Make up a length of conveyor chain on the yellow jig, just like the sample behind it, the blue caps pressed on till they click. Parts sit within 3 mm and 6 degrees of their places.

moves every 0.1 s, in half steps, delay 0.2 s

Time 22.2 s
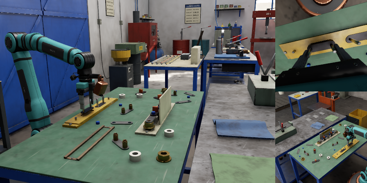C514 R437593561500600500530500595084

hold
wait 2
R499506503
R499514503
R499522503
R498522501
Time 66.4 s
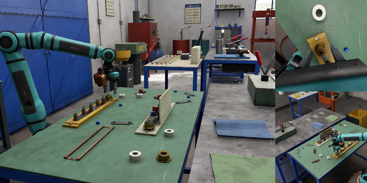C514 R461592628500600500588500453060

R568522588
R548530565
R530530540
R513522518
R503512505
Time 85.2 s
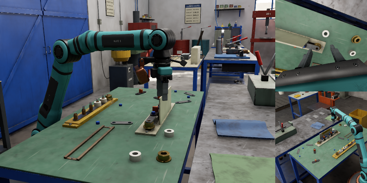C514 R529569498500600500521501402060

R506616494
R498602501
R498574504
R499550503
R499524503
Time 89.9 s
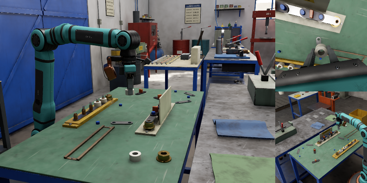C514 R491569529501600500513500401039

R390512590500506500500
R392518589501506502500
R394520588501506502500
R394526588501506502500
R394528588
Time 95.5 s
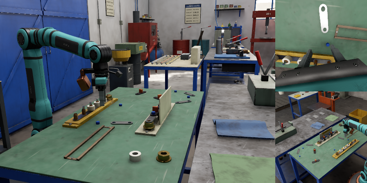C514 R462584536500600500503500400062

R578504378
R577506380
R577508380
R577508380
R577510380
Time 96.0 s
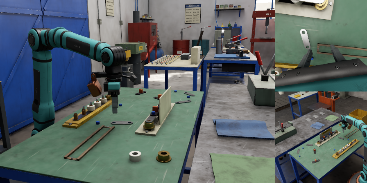C514 R479584511500600500503500400062

R578512382
R578514382
R578516382
R578516382
R578518382
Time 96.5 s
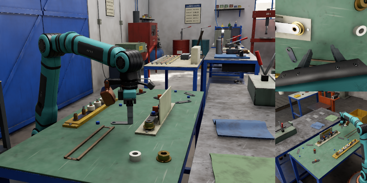C514 R496587485500600500503500400062

R576520383
R574524384
R569526394
R560526408
R545524433
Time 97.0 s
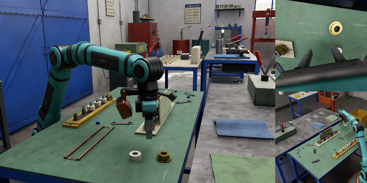C514 R513591460500600500503500400062

R530518455
R515510478
hold
hold
hold
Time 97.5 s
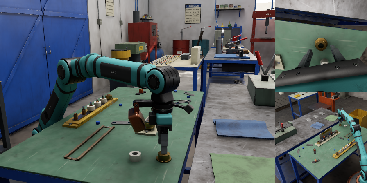C514 R523597445500600500503500400062

hold
hold
R500496504
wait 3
R500512504
R503526505
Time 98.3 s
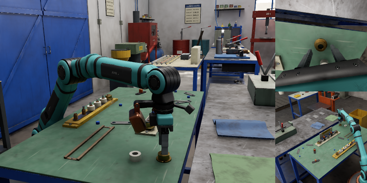C514 R523597445500600500503500400062

R504534507
R503532505
R500522504
R498514504
hold
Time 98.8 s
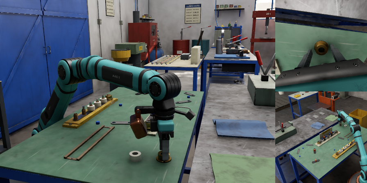C514 R524603446500600500503500400062

hold
hold
R498496501500500500469
hold
hold
R499498503
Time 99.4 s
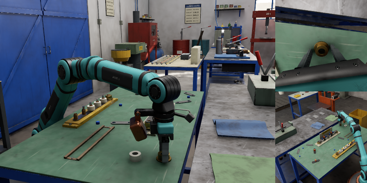C514 R524604446500600500503500400060

hold
hold
R495482507500500500490
R486466515
R466450533
R446442554
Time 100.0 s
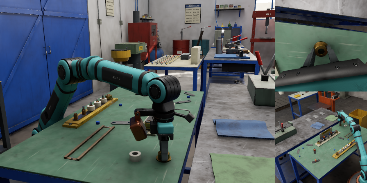C514 R523604446500600500503500400038

R426444572
R414448583
R406454590
R405460591
R404464594
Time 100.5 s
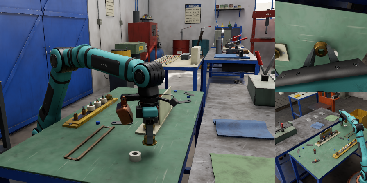C514 R510593458500600500503500400038

R401468593
R402472595
R402474595
R402478595
R402480595
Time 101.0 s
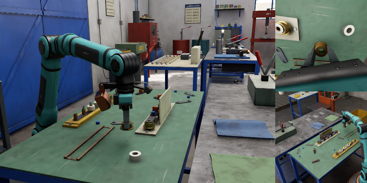C514 R490587477500600500503499400038

R400482596
R400482596
R400486596
R400488596
R400492596
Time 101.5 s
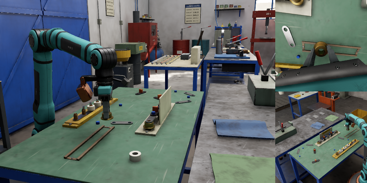C514 R468584497500600499503499400038

R400492596
R402496595
R402498595
R402504595
R404508594
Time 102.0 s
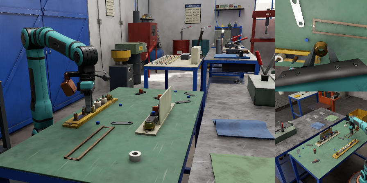C514 R447583517500600500503499400038

R417514580
R434518563
R461520536
R482518517
R494510506
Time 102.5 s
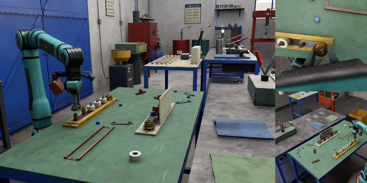C514 R430586533500600499503499400038

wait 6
R498498501
hold
hold
R499512498
R499524498
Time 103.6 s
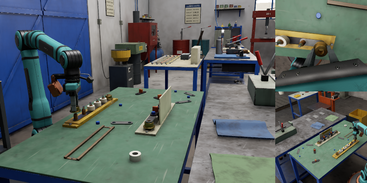C514 R428589534500600500503500400038

R499530498
R499526498
R498526501
R498530501
R498528501
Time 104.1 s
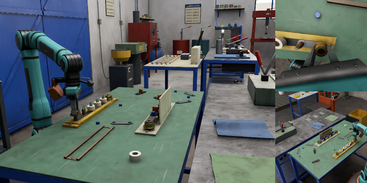C514 R428593534500600500503500400038

R498520501
hold
hold
hold
R498502501500498500511
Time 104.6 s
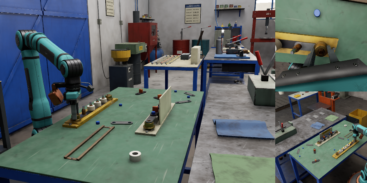C514 R428599534500600500503500400038

hold
hold
hold
R500488500
R503470498
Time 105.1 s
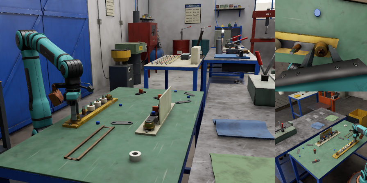C514 R428599534500600500504500400049

R513454483500502500511
R532446459
R551448432
R569456410
R579466400
